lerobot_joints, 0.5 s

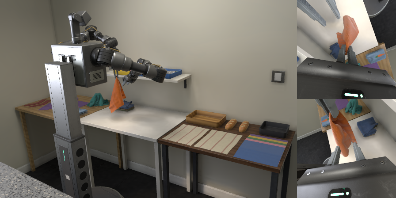R joints 62 32 -69 112 -54 -8 71, 476 -2 1138, 7 76 -64, 100 -10 0, 40. L joints 112 10 -111 113 -69 11 58, 467 91 1190, 7 4 -100, -74 67 -2, 9. Torso joints 940. Base. Camera -1066 -1552 1645, 73 62 -29, 63 -77 -6
{"right_j1.pos": 61.6, "right_j2.pos": 31.7, "right_j3.pos": -68.9, "right_j4.pos": 112.1, "right_j5.pos": -53.6, "right_j6.pos": -8.3, "right_j7.pos": 70.7, "right_grip.pos": 36, "left_j1.pos": 112.2, "left_j2.pos": 10.3, "left_j3.pos": -111.3, "left_j4.pos": 112.6, "left_j5.pos": -69.3, "left_j6.pos": 10.5, "left_j7.pos": 58.3, "left_grip.pos": 8, "t1.pos": 939.9, "forward.pos": 0.0, "left.pos": 0.0, "turn_left.pos": 0.0}

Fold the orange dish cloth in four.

{"right_j1.pos": 57.7, "right_j2.pos": 35.6, "right_j3.pos": -67.9, "right_j4.pos": 113.0, "right_j5.pos": -50.0, "right_j6.pos": -6.5, "right_j7.pos": 66.5, "right_grip.pos": 36, "left_j1.pos": 113.0, "left_j2.pos": 9.7, "left_j3.pos": -111.2, "left_j4.pos": 114.6, "left_j5.pos": -68.9, "left_j6.pos": 8.5, "left_j7.pos": 49.4, "left_grip.pos": 4, "t1.pos": 939.8, "forward.pos": 0.0, "left.pos": 0.0, "turn_left.pos": 0.0}
